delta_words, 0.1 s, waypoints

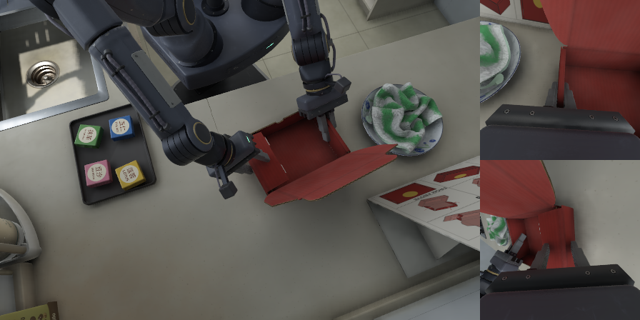R 41 689 249, 59 80 11, -72 59 -36, 43. L 232 724 340, 32 71 -63, -89 0 -46, 9. Base. Camera 748, 0 94 35, 100 0 0

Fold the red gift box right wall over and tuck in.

R right 6 down 8 near 6 tipnear 18 cw 8 tipleft 5 close 12 L left 1 down 7 tipnear 1 cw 1 tipright 1 close 4 B500500500
